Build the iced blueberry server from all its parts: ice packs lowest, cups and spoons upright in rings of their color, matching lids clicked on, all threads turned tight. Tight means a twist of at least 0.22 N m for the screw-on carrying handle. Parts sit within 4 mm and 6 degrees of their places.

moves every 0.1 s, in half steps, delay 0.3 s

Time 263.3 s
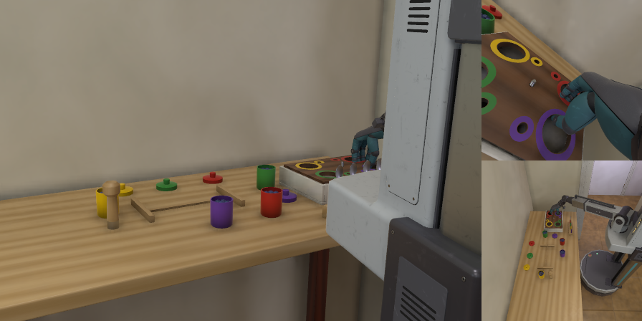C515 R588604618491600502450494586033t514526622i521574623m504574623r488574619l472574608e607551571

Rt500500499i500501500m500501500r500501500l500501500
Rt500498500i500503500m500503500r500503500l500502500
Rt500492500i500505500m500506500r500506500l500507499
Rt500489500i500507500m500509500r500509500l499512498
Rt500489500i500507500m500510500r500510500l499517496
Ri500504500m500506500l500511497
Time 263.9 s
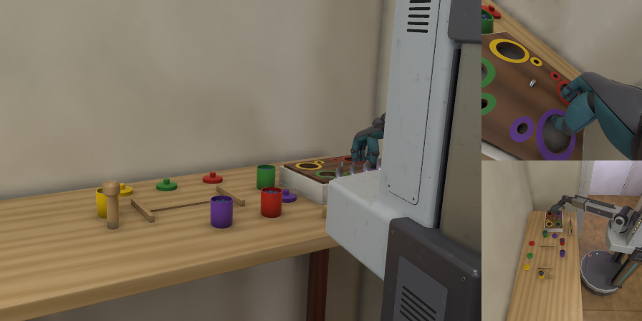C515 R588604618491600502450494586039t515523622i521577623m504577623r487577619l473575608e607551571

R500488500r500502500l500503499
R500472500m500499500r500499500l500497501
R499462502i500499500m500498500r500498500l500496501
R499460502m500497500r500497500l500497501
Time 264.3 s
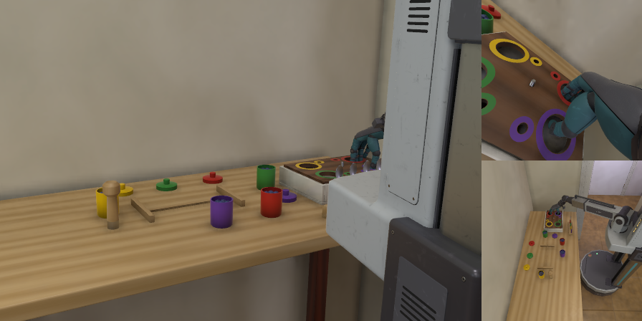C515 R588604618491600502450494586059t514512622i521584623m504587623r487587619l472590604e607550571

R500470500r500498500
hold
hold
hold
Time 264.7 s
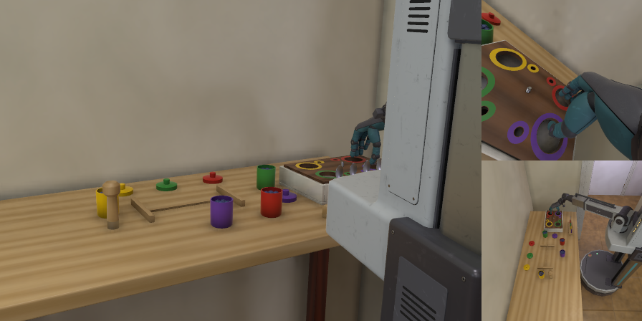C515 R588596618491600502450494586058t514511622i521583623m504585623r487585619l472586605e607544571

Ri500502499
R499500502t500495501i501507499m500504501r500493499l500498501
Rt500487501i502514498m501511501r500479494l502483502
Rt501482500i502517497m502517500r502456476l505465494
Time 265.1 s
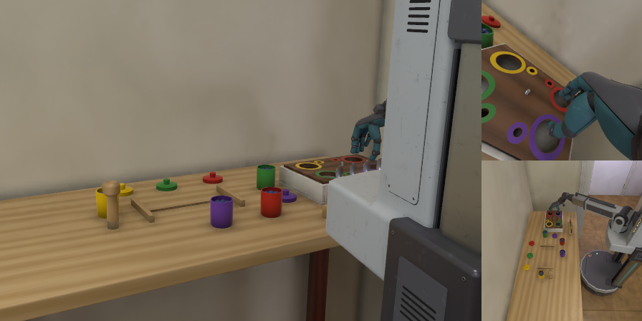C515 R588595618491600502450494586058t515511622i521584623m504584623r487584619l472586605e607544571

Rt501483499i502514497m502517499r503458467l507455477
Rr503469466l507465469
Rl505481474
Rl502494485
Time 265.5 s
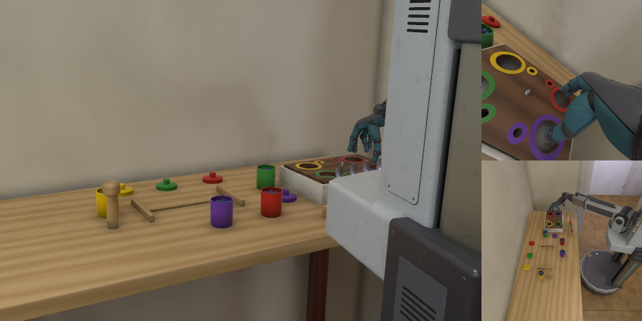C515 R588595618491600502450494586090t515495623i523600620m505599623r489544601l477553601e607544571

Rt500501500m500499500r501499496l502497492
R480494498t500505500i500497501m500495500l502498494
R448484490498500499500t500508500i500493502m500492500
R420484486499502497500t500510500i500490503m500490500
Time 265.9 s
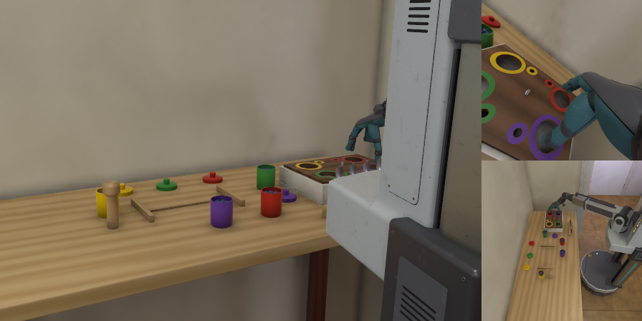C515 R588595618491600502450494586093t515490622i524603619m506604623r491532579l480534575e607544571

R406490482500502496500t500511500i500490502m501489500l501500499
R402496482t500505500i500492502m501495500
R400500481499500497500t500505500i500498501m500495500
R400502481498500496500t499503500i500497501
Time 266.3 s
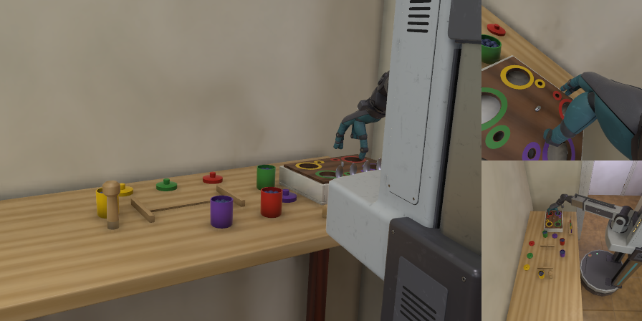C515 R573592615493600502450495587078t515500622i524594622m506594623r492532578l481532571e593541567

R399502483t499502500m500499500
R401502484499500497500t500506500i500493501m500496500r500499498l501500499
R402504482499500497500t500499500i500499500m500499500r500499500l501500500
R402506482499502497500t500502500m500498500
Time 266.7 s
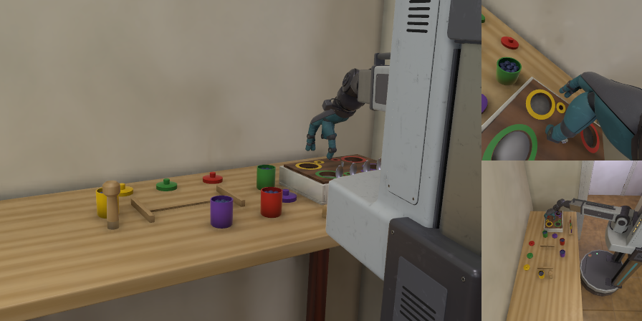C515 R551592611496600501451497587069t515505622i524589623m506590623r492532578l481532571e574540563

R402510482499502497500t500511499i500497500m500494499r500499497l501500498
R412516483499500497500t500500499i500501500m500501500r499500500l500500501
R429520486t500498500l500500501
R454516492500500500500
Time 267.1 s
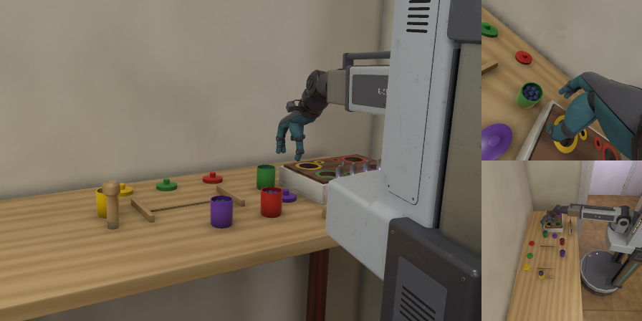C515 R529594606499600500452499587063t515509622i524587623m506587623r492531578l482532570e554541560

R480506498
hold
hold
hold
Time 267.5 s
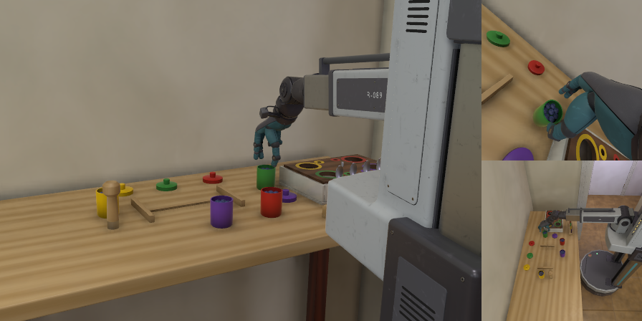C515 R518597604500600500452500588066t515507622i524588623m506589623r491531578l481532571e545543559

hold
hold
R503500502
hold
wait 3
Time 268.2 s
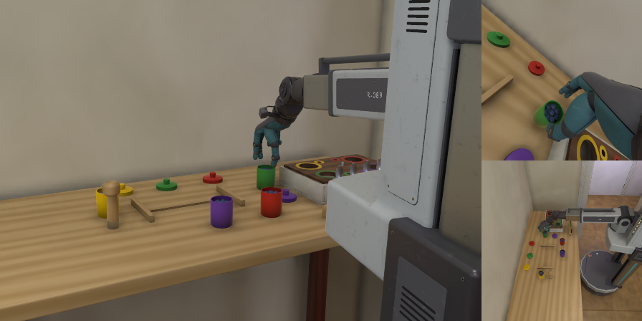C515 R518597604500600500452500587066t515507622i524588623m506589623r491531578l481532571e545543559

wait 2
R501518503
R502536504t500502500i500501500m500498500
R501540503t500505500i500497500m500495500
R501532503
R502518501i500496500m500495500
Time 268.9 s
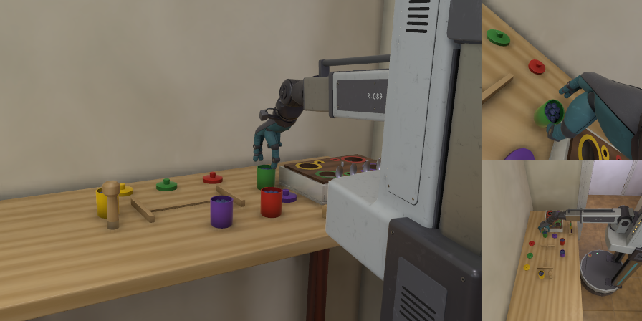C515 R519601604500600500451500587066t515507622i524588623m506588623r491531578l481532571e545546559

Rt500502500i500496500m500495500
Ri500495500m500495500
Rt500502500m500495500
Rt500503500i500496500m500495500
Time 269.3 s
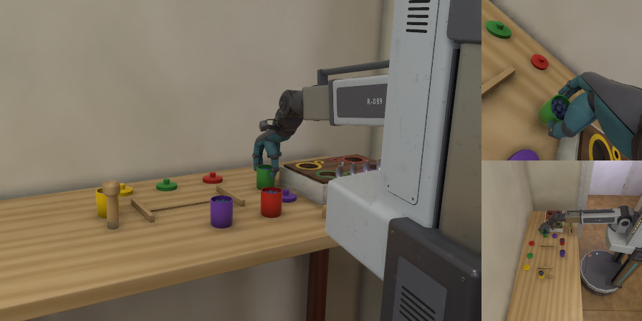C515 R519605604500600500451500587057t515512622i524584623m506582623r491531578l481532571e545550559

Rt500503500i500496500m500495500
Rt500504500i500495500m500495500
Rt500499500i500495500m501500500
Ri500495500
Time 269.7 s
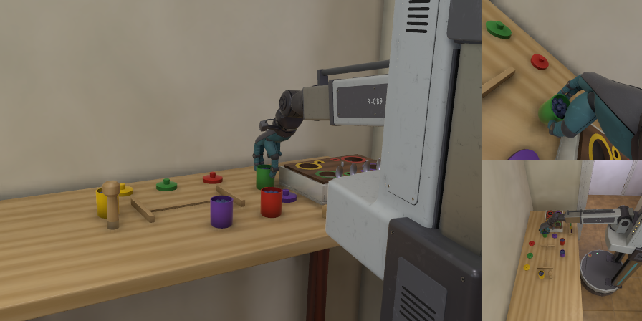C515 R519605604500600500451500587049t515514622i524578623m506576623r491531578l481532571e545550559

Rt500502500i500499500m500498500
Rt500509499i500498500m499495499r500500498l501500499
Rt501514498i499496500m499493499r501499496l502499496
Rt501514497i499495499
Rt501515497i499492499m500492498r500499496l502500496
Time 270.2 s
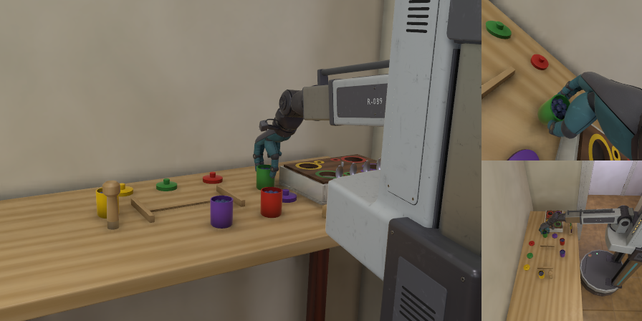C515 R519605604500600500451500587048t515513622i524576623m507576623r491531578l481532571e545550559

R502496501m500491498r500499496l502500496
R507472500500498500500r500499496l502500496
R514446496500494500500r500499496l501499496
R531432490500488500500t500514498r500499496l501499496
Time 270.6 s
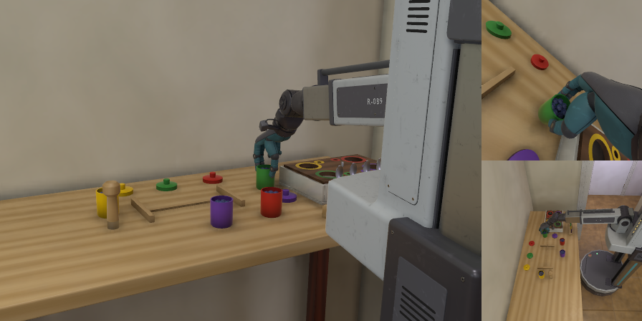C515 R519605604500600500451500587045t515515622i524576623m506575623r492530574l483531566e545550559

R550432485500482500500
R568446479500476500500r500499496l501500497
R580464475498472499500
R587478474498470499500r500499496
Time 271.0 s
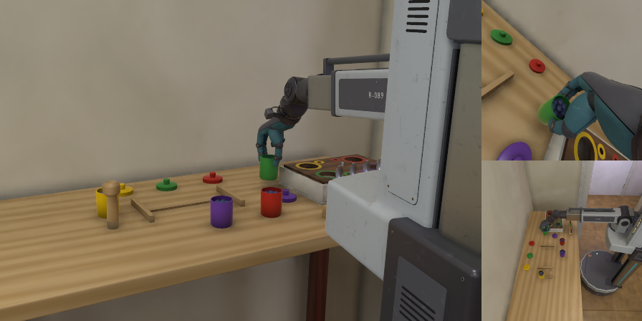C515 R523593603500600501446499584044t515515622i524575623m506575623r492529570l484530561e552539557

R590490474500468500500r500500496l500501499
R591498472500468500500
R587502474498470499500
R572506480498474499500
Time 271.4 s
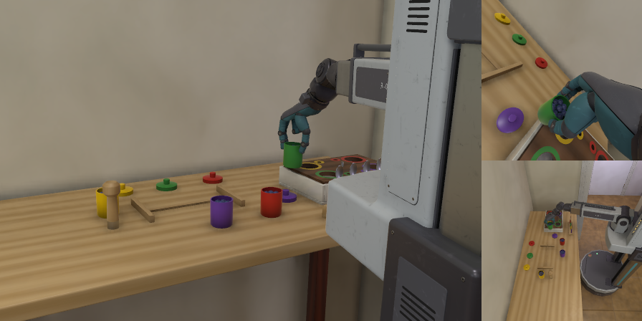C515 R541586597500600501429500570045t515515622i524574623m506575623r492528567l484530558e571534555

R554510483498480499500
R530508492498490499500r500501497l501500500
hold
hold
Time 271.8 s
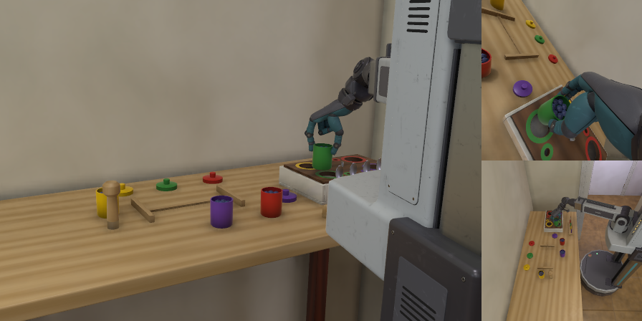C515 R558586591500600501416499554044t515515622i524574623m506575623r492528565l483531557e586535554

hold
hold
hold
hold
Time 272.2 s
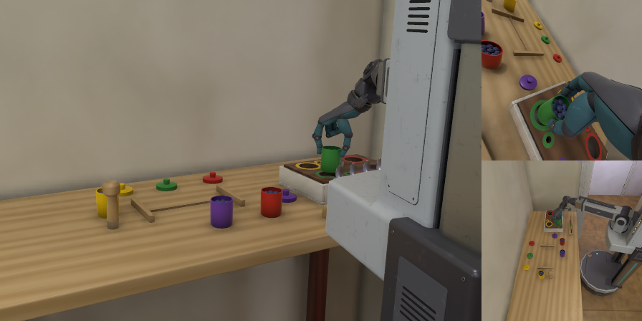C515 R560587591500600500414500552044t515515622i524574623m506575623r493529564l484531556e587535554

hold
R498512499503500499500
R497522498506500497500
R497528498
R500528500
R501528503
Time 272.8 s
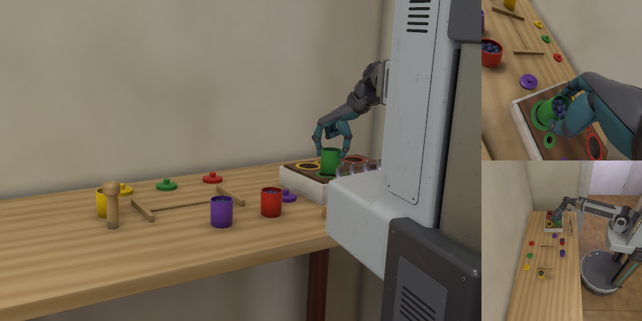C515 R560590590501600503414500552044t515515622i524574623m506575623r493529564l484531556e586537553

R501528503
R500516500
R500504500
hold
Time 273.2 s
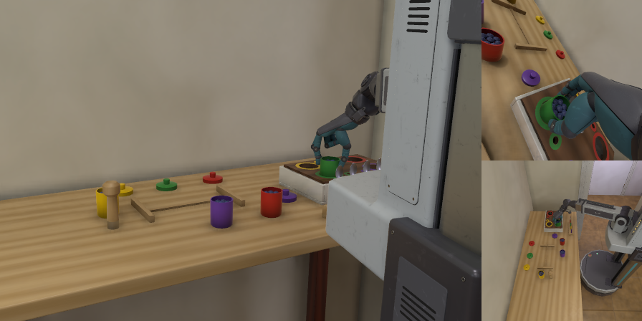C515 R560596590501600503414499552044t515515622i524574623m506575623r493529564l484531556e586542553

hold
Rt500507499i500497500m500496499r500500499l500500501
Rt501500500i500501500m500501500r500500501l500500501
R501502503500502500500t500499500r499500500l501500500
Ri500501500r500500499l501500500
Rt500499500i500501500m500501500r500500499
Rt500499500i500501500
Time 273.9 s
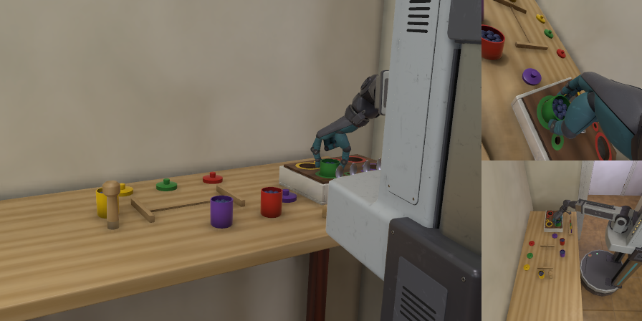C515 R560596590501600503415499552047t515514622i524576623m506576623r493529565l483531557e586542553

R500502500t500495500i500505500m500506500r500500501l500500501
Rt500491500i500509500m500510500r499500503l499500505
Rt500494500m500508500r499501509l500499507
R499502502t500499500l499501507
Rt500503500i500502500r499501506l500500505
Rr499502505l499502507
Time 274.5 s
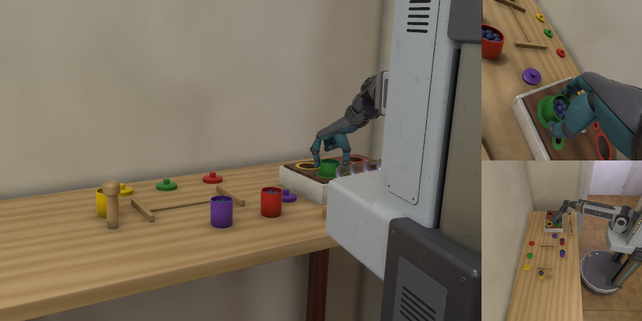C515 R560596590501600503415499552061t515507622i524582623m506584623r492529567l483531559e586543552

R500500500r500502504l500501506
Rr500501503l500501502
R499486502l500501502
R501460503l500501502
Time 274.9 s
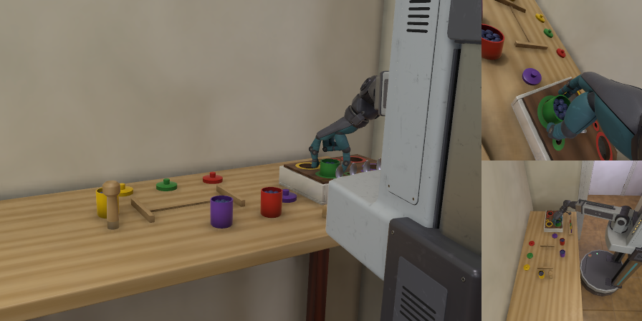C515 R560597590501600503415499552062t515508622i524586623m506586623r491530576l482531566e586543552

R484452495t500498500i500503500m500503500
R453464486
R423480478
R407494473499500502500l500500501
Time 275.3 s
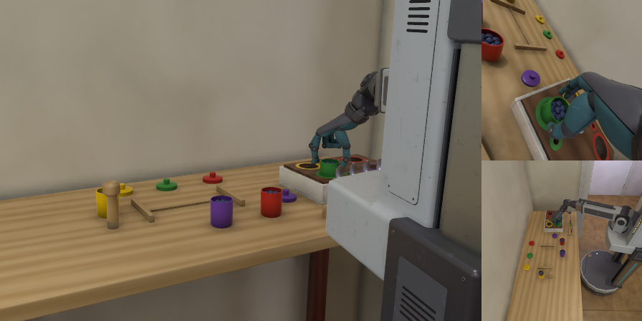C515 R559591590501600503415499552062t515509622i524586623m506586623r491531578l482532569e585537552

R401502472
R399504471499498502500
R399504471
R401504472499500502500
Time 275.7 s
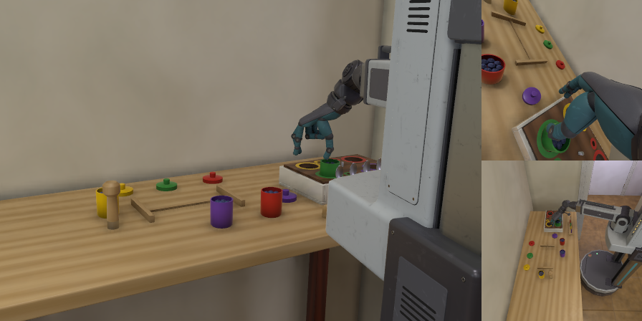C515 R542587584501600503415500552067t515507622i524589623m506589623r491531578l482532570e570535546

R401506472
R399506471
R401506472499500502500
R401504472
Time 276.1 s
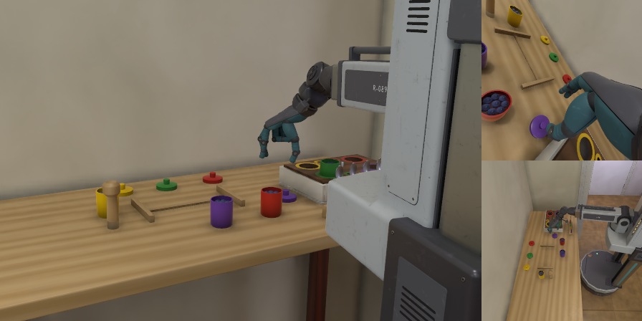C515 R517588577501600502415500552067t515507622i524589623m506589623r491531578l482532570e552536541

R401504472
R401504472499498502500
R401504472
R401504472498500503500
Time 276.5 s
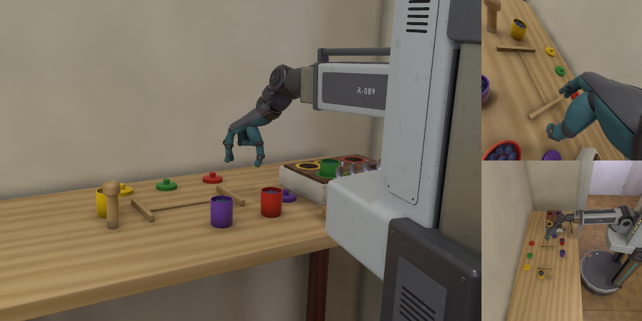C515 R494589570502600502415500552067t515507622i524589623m506589623r491531578l482532570e533537537

R402504470
R403504471
R401504472
R401504472
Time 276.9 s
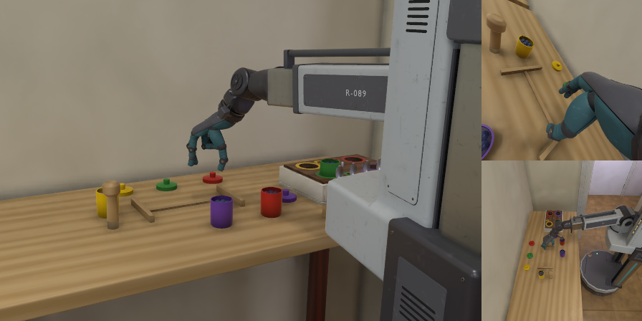C515 R475590564501600501415500552067t515507622i524589623m506589623r491531578l482532570e514538533

R401504472499500502500
R402506473
R402508473
R403510471499498502500
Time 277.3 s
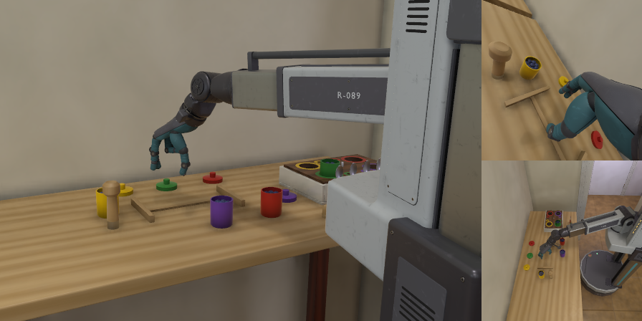C515 R450592556501600501415500552067t515507622i524589623m506589623r491531578l482532570e495539529

R411516474
R426520480499500502500
R453518486
R481508496
